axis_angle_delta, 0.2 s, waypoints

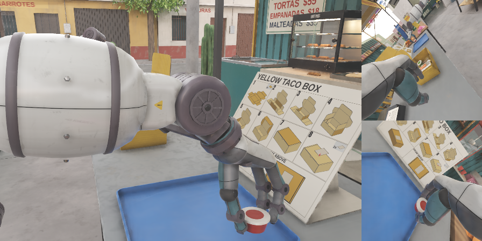R 737 -679 67, 6 -20 -98, 97 25 1, 40, tips 22 28 153, 30 88 154, 5 89 154. L 604 260 165, 22 -10 -97, -11 99 -13, 49, tips 21 -24 153, 29 -93 155, 6 -94 154. Base. Camera 465 -1042 374, 33 90 -28, 94 -35 0

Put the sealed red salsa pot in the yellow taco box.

right position: -0.1 0.0 4.0; rotation: 0.04 0.39 0.92 0.9; gripper: 2.6; thumb: 0.1 1.3 -0.2; index: 0.0 -1.0 -0.2; middle: 0.0 -0.6 -0.2
left position: 0.0 0.0 0.0; gripper: 5.0; thumb: 0.0 0.1 0.0; index: 0.0 0.0 0.0; middle: 0.0 0.1 0.0
base: 0.0 0.0 0.0
